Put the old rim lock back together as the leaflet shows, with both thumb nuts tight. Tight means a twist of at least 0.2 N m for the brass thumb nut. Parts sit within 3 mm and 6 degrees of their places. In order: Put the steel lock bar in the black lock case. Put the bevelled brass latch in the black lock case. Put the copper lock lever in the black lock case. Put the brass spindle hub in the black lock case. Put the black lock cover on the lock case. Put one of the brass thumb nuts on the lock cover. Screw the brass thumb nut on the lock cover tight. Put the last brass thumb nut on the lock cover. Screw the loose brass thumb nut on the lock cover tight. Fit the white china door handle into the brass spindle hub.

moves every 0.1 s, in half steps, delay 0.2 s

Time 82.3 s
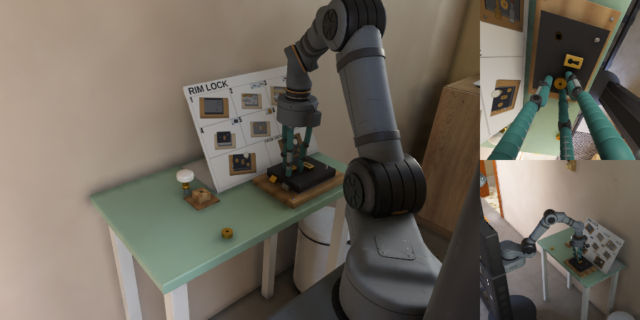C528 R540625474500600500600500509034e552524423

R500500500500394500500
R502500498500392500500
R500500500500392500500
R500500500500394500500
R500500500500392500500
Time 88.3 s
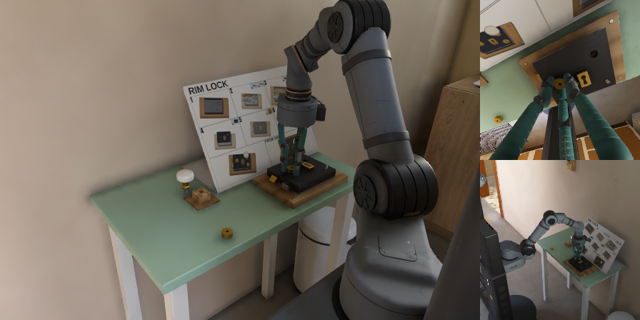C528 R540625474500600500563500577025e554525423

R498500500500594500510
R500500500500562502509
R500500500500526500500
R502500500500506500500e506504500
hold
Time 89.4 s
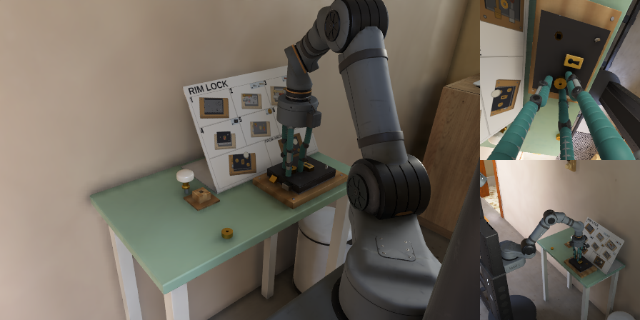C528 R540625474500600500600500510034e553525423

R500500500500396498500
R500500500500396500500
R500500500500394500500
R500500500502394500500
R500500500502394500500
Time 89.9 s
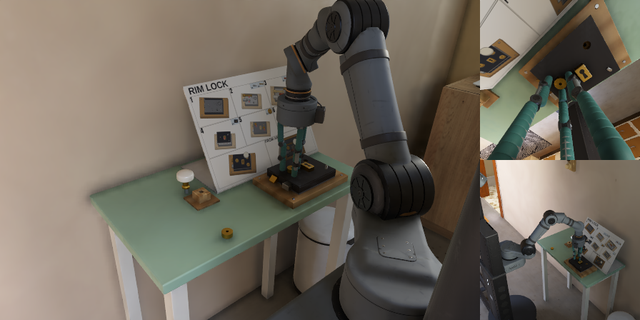C528 R540625474500600500568500574034e554525423

R500500500500396500500
R500500500500396500500e510508503
R500500500500394500500
R502498500500396500500
R500500500500396500500
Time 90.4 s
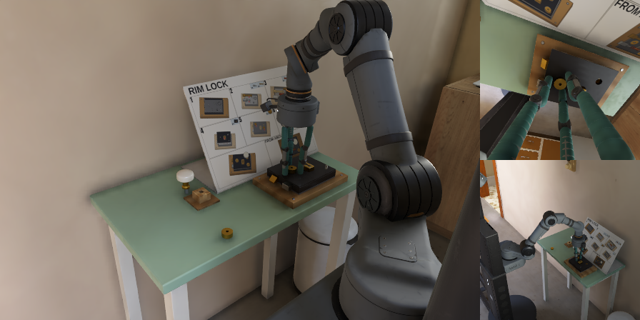C528 R540626474500600500474500596034e555526422

R498502500500394500500
R500500500500394500500
R500498500500396500500
R500500500500402500480
R500500500500436500500
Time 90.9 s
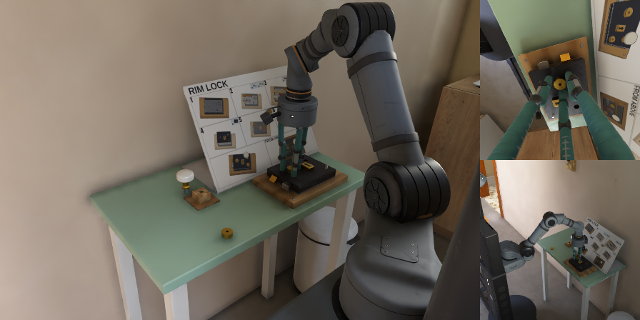C528 R540625474500600500404500529034e556527422

R500500500500474500500
R500500500500494500500
hold
hold
hold
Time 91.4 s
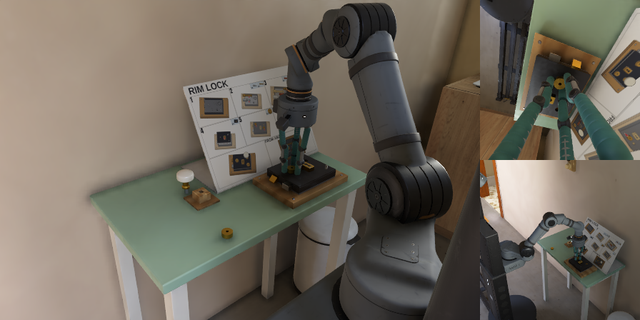C528 R540625474500600500402500480026e557527422

R500500500500500500500
hold
hold
R498500500500546500500
R498500500500592500500e500502500
R498500500500608500500
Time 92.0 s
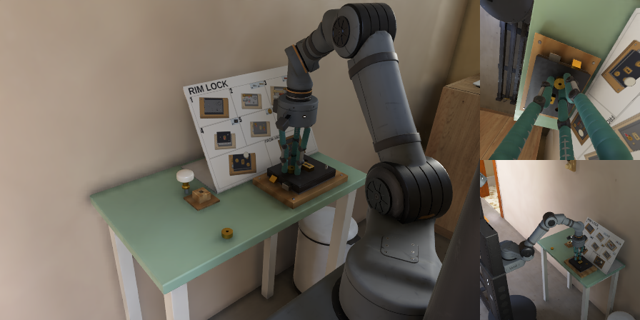C528 R540625474500600500402500480025e557527422

R500500500500608500500
R500500500500608502500
R500500500500604502500
R500500500500584500500
R498500500500564500500
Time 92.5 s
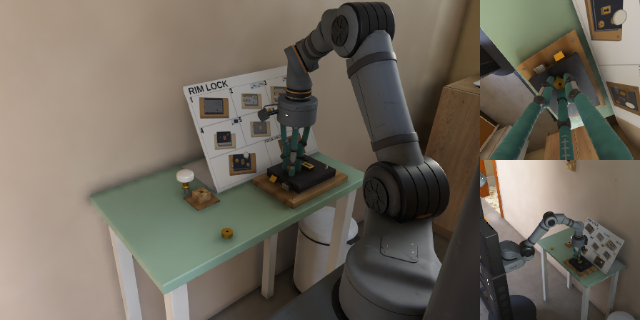C528 R540625474500600500428500569025e556527422

R498500500500554500500
R500500500500552502500
R500500500500552502500
R500500500500552500500
R500500500500552500500
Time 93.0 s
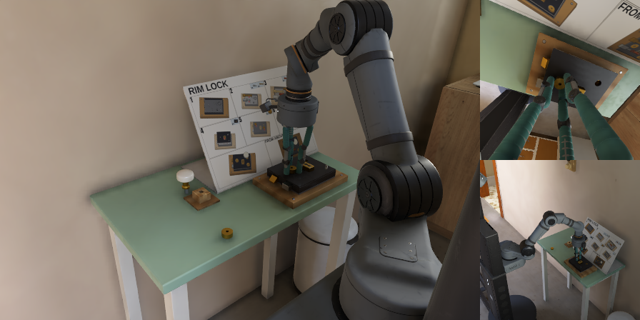C528 R540625474500600500484500599025e555526422

R500500500500552500500e504502500
R500500500500554500500
R500500500500492500500
hold
hold
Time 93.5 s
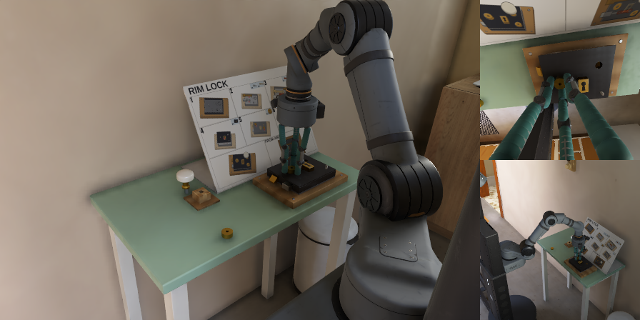C528 R540625474500600500532500595025e555526423

hold
hold
R500500500500496500510
hold
hold
hold
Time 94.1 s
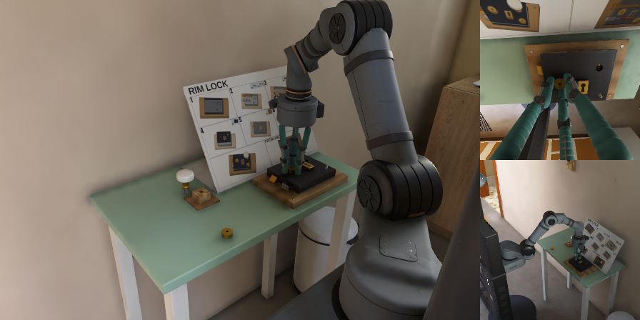C528 R540625474500600500520500598025e555526423

R500496500
R500480498500498500500
R495462492502494502507
R484462473508474504500
R471474450514454507500
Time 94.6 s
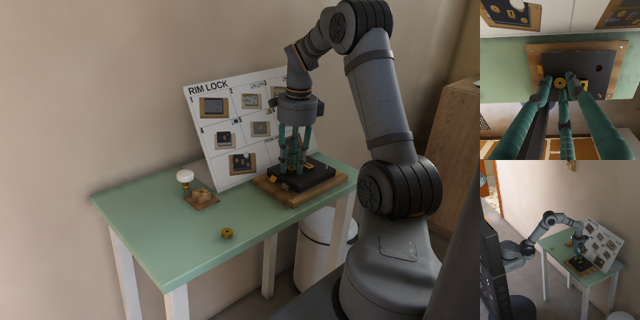C528 R540624474500600500518500598035e555525422

R464486440518444507500
R460494435520440507500
R460498435520440505500
R460498433520440503500
R458498431520438501500
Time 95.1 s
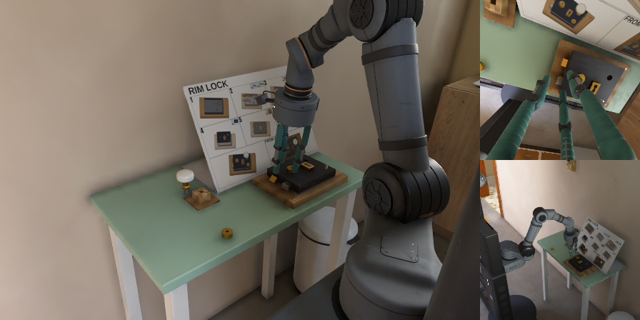C528 R532617461492599513477486596042e559516404

R456500431520434499500
R452504429516432497500
R451506427512430495500
R451508427508430493500
R451510427509430491500
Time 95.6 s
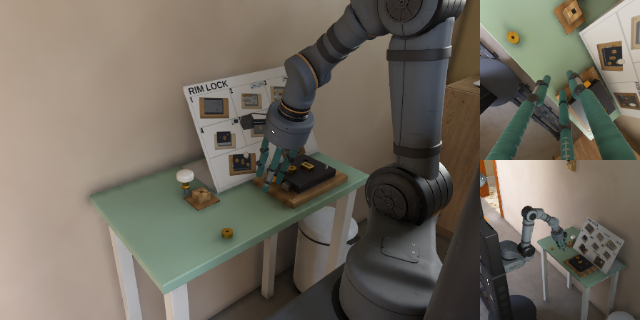C528 R520617442480595524426470560042e564512388

R451510427508430493500
R452514429506432492500e492506499
R460526443501446490500
R466538462497462486500
R469538484489480479500
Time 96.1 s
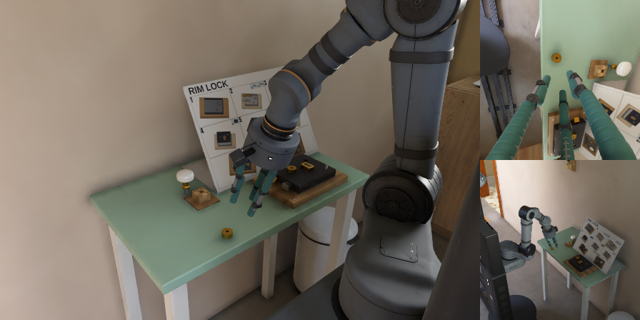C528 R507620422474595518403474498042e564512384

R478532501486494475500
R483526509486500475500
R487522509487500477500
R490514505491500483500
R494508502497500492500
